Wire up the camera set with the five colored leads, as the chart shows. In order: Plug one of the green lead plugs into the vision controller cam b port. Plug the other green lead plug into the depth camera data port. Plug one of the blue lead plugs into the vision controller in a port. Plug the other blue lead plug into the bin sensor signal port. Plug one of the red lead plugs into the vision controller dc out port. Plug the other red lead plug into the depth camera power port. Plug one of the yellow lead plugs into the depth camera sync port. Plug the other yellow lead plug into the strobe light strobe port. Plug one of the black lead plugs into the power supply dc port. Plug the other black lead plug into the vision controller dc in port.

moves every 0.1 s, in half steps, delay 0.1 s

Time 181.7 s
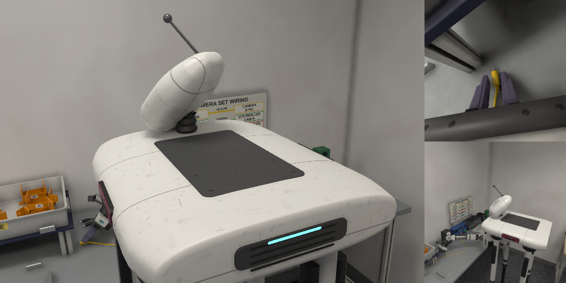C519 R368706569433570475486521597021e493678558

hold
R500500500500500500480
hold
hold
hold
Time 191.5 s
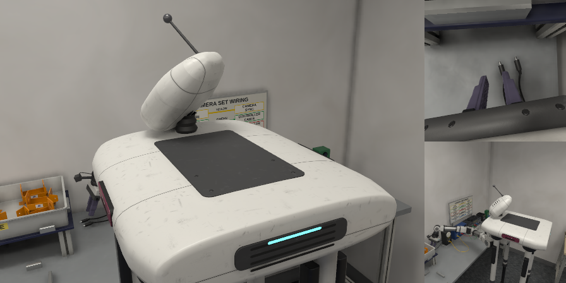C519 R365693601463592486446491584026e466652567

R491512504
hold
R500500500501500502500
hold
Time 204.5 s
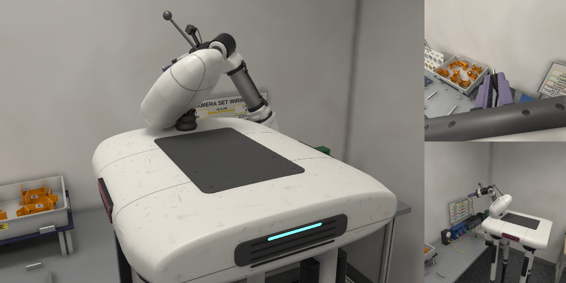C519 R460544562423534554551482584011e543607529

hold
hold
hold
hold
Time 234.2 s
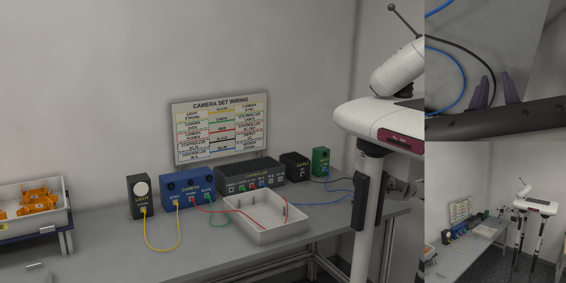C519 R672703674474594523566500575024e708669575

R496450486501490502500e511474495
R488456464502476504500e510492483
R486470449504466505500e510504469
R484488444503462507500e509512465
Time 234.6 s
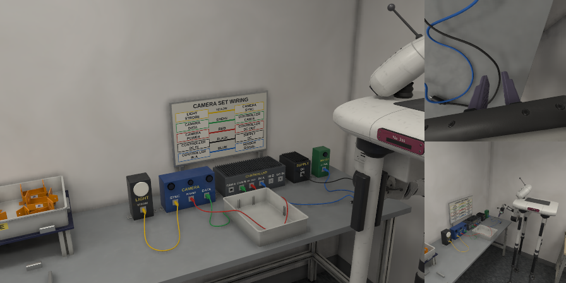C519 R670694670471593521560500580024e710665574

R484498444503462507500
R484500444503462507500
R484498444501462508500
R485498441501462508500
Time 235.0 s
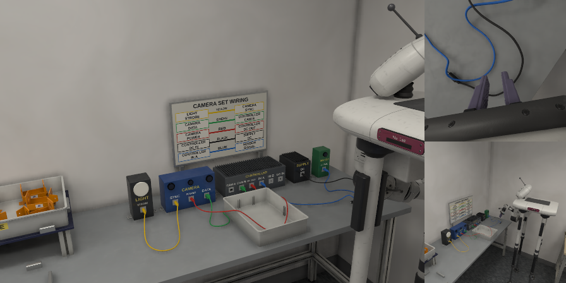C519 R667692658462591515535499594024e711668566

R485498441501462508500
R485498441500462509500e502510475
R483500442500462509500e507494477
R483502442500462509500e513480475
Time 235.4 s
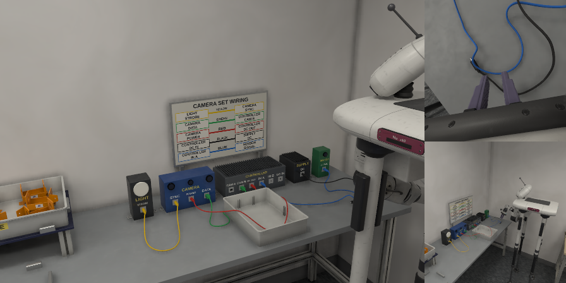C519 R664692645454588504507500600024e712671560

R478504446499462507500e512478482
R473510453497462508500e509478491
R471514465497468508500e506484499
R474514476498476505500
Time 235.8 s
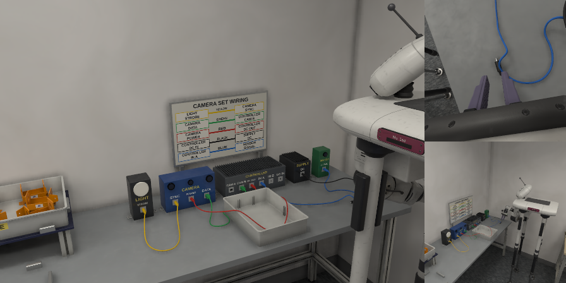C519 R659693633449585489478500598024e714667556

R481510487499486503500
hold
hold
hold
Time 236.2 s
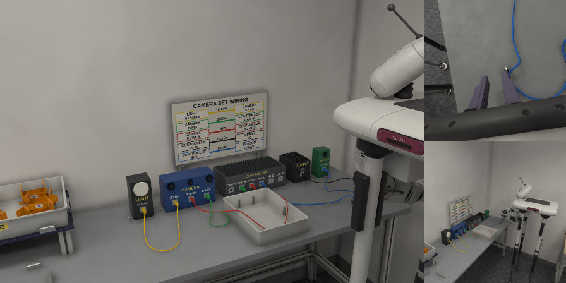C519 R655695630449584482467500594024e714668557

R494518496500504500497
R489536494500508500500
R486542493501508502500
R488536497500508500500
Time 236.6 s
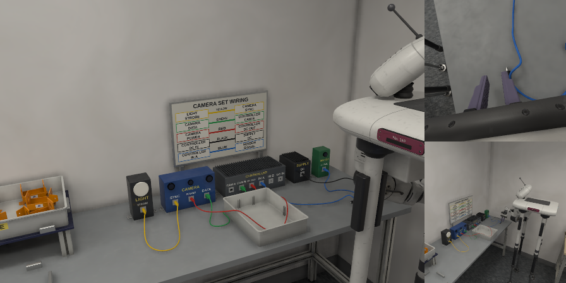C519 R654699629448584484470500595023e713670555

R491522509e496506502
R495508518500502500500e498496516
R495502524e499494522
R496502526
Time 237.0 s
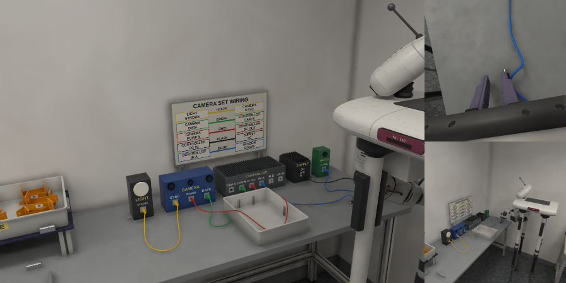C519 R652704630447584486474500596021e712673555

R498504521
R499510513
R502516505
R503518501
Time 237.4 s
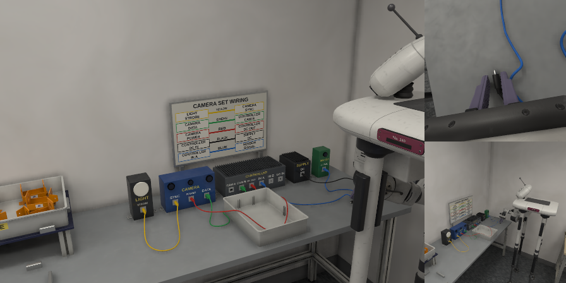C519 R651705635447584486474500596021e711673559

R502512499
hold
hold
R502502499500500500480
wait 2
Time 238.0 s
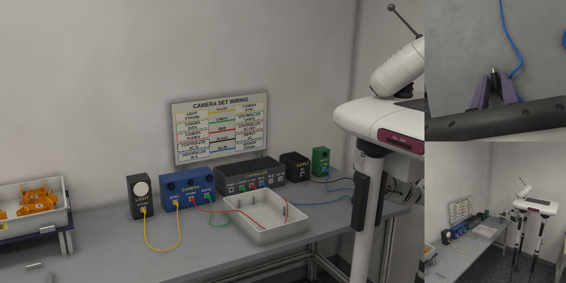C519 R652708635447583486474500596021e711674559

hold
R499502503
hold
hold
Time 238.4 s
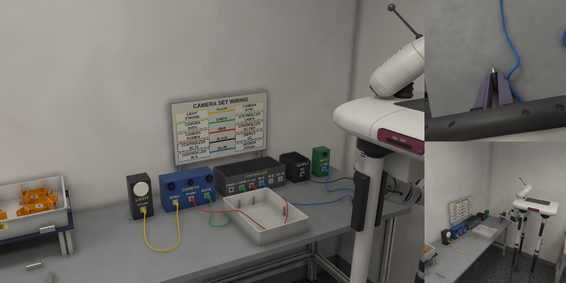C519 R652708635447583486474500596011e711674559

hold
R501480497500504500500
R502454495500510500500
R500426491500518500500e515470485
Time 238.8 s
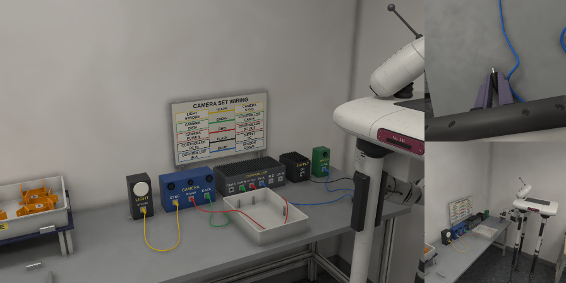C519 R652706635447584486475500597011e711673559

R497410493500524500500e517462484
R480420504500530500500e513466494
R461442520499534503500e506478508
R445466533499536503500e500486524
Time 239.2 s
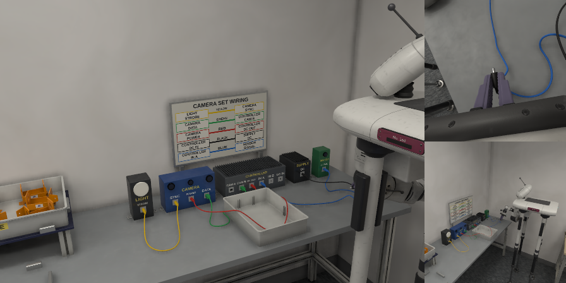C519 R649688634446584497495500600011e714666556

R437484541501536502500e496494530
R433496545501536502500e492498536
R431500546501536502500e490496542
R431500546501536502500e490492546
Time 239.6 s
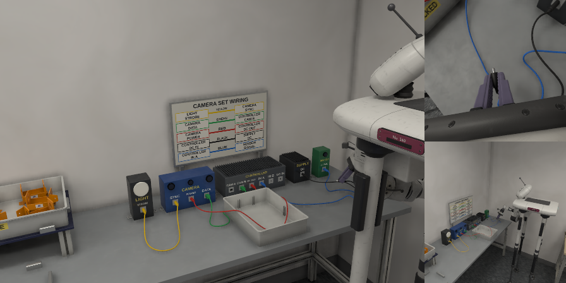C519 R636685643446584512522501598011e714664563

R433500547503538501500
R433498547502538499500
R433498547500536500500
R433500545501536502500
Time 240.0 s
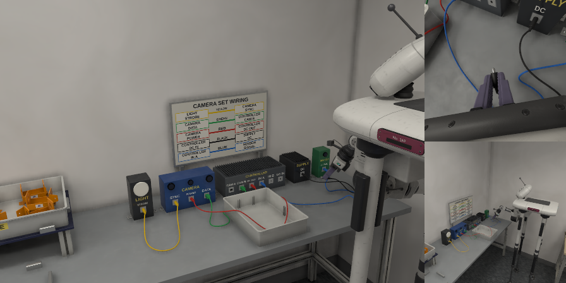C519 R621685653452584526548500588011e711662574

R434500544501536502500e470482566
R434500544500536500500e465480570
R435500546502538499500e456484574
R434502544502538499500e450488575
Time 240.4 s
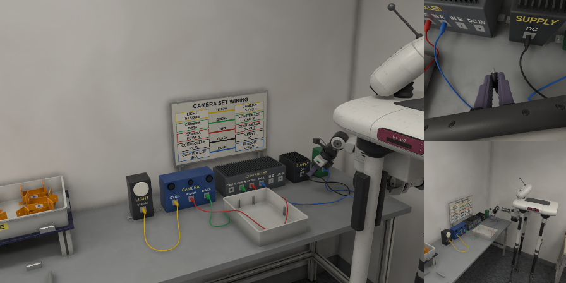C519 R606685663460583538570500572011e704658589

R436504544500536500500e445488573
R440508542500536500500e440492568
R445512538501534502500e439494560
R456514528501526502500
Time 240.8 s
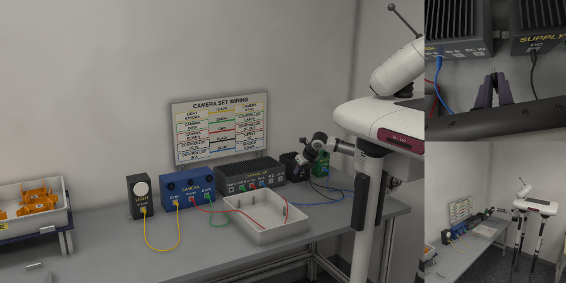C519 R593686672472583548586500550011e691656605

R471514519502518499500
R487510510502510499500
hold
hold
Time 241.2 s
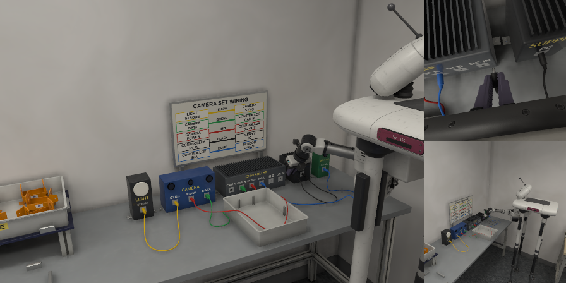C519 R587689676478583552592500540011e683656612

hold
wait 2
R488514499497500499500
R477530497
R472540495
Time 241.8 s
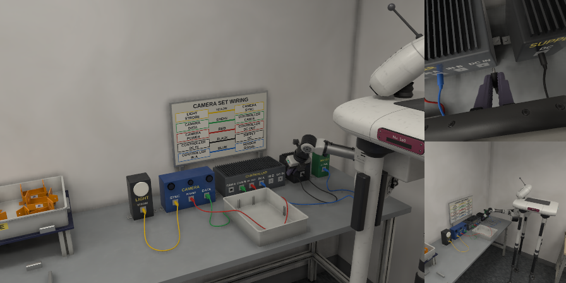C519 R587690676478583551592500540011e682656612

R472540497
R477528503
R484514507497500499500e487498510
R494506505
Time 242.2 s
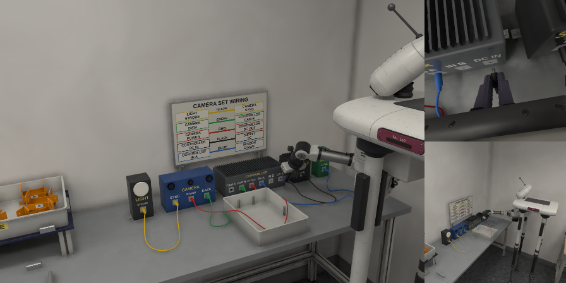C519 R581697675478583551592500540011e678661614

R499500503500500500500
hold
hold
hold
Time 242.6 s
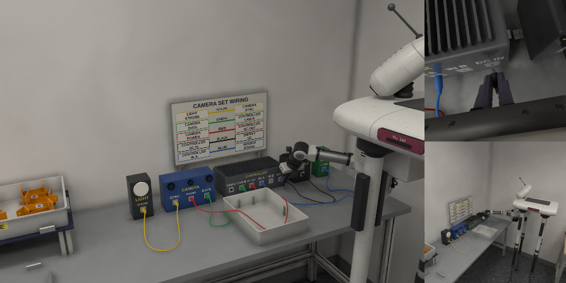C519 R580698676478584550592500540011e677660615

hold
R498500505
R494502511
R493502514
R494502516
R494500516
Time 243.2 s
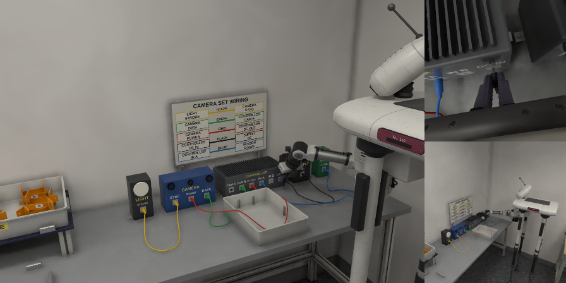C519 R579698678479584550592500540011e675660616

R493500518
hold
hold
R499500503
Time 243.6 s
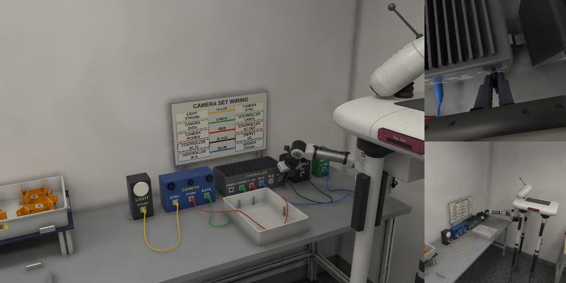C519 R578698680479585549592500540011e674660617

R501500497
R502498495
R503498492
R504498489
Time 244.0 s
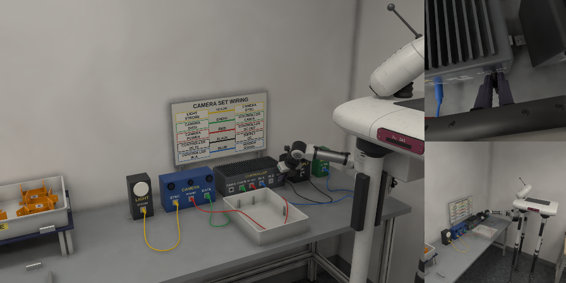C519 R578698680478584550592500540011e674660617

hold
hold
R502498495
hold
R500498500
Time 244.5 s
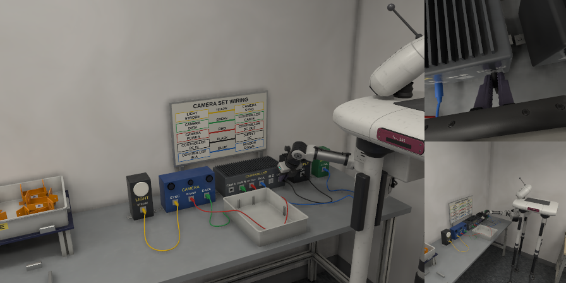C519 R579698680478584550592500540011e675660616

R498498505
R496500511
R494500516e494490507
Re495494504
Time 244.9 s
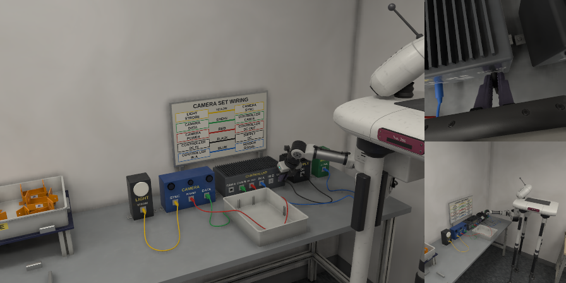C519 R578698680479584549592500540011e674660617

hold
R497500508
R499500503
R500498500
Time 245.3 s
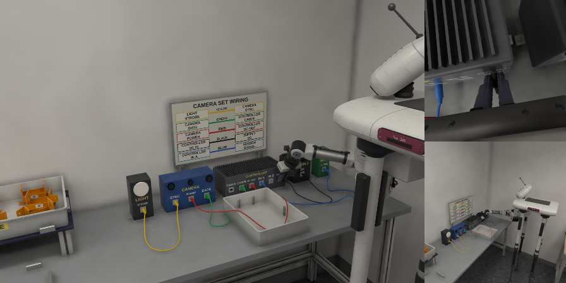C519 R578698680479585549592500540011e673659617

R501498497
R500498496
hold
hold
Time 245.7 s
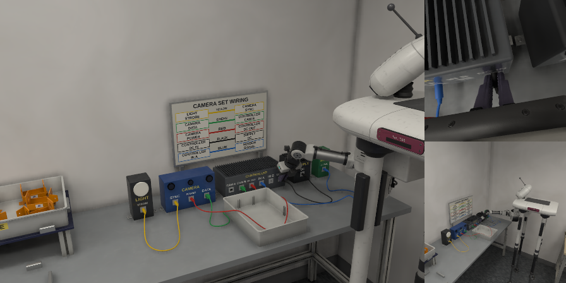C519 R578698680479584550592500540011e674660617

R500498496500500500515
hold
hold
hold
hold
